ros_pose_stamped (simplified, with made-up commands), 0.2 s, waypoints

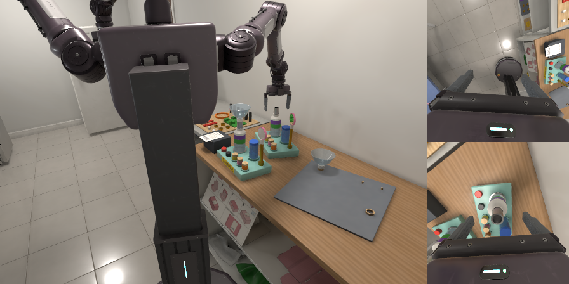R 536 -532 204, 0 0 -100, -1 -100 0, 110. L 484 252 506, 0 0 -100, 0 -100 0, 110. Base. Camera -730 -56 662, 89 -9 -44, -12 -99 -5
right_pose: {position: {x: 0.5358, y: -0.5324, z: 0.2040}, orientation: {x: 1.000, y: -0.003, z: 0.000, w: 0.002}}
right_gripper: {position: 0.1100}
left_pose: {position: {x: 0.4838, y: 0.2516, z: 0.5058}, orientation: {x: 1.000, y: 0.000, z: 0.000, w: 0.000}}
left_gripper: {position: 0.1100}
base: {forward: 0.0000, left: 0.0000, turn_left: 0.000}

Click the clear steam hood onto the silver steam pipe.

right_pose: {position: {x: 0.5260, y: -0.5350, z: 0.2248}, orientation: {x: 1.000, y: -0.003, z: 0.000, w: 0.002}}
left_pose: {position: {x: 0.4836, y: 0.2515, z: 0.5056}, orientation: {x: 1.000, y: 0.000, z: 0.000, w: 0.000}}
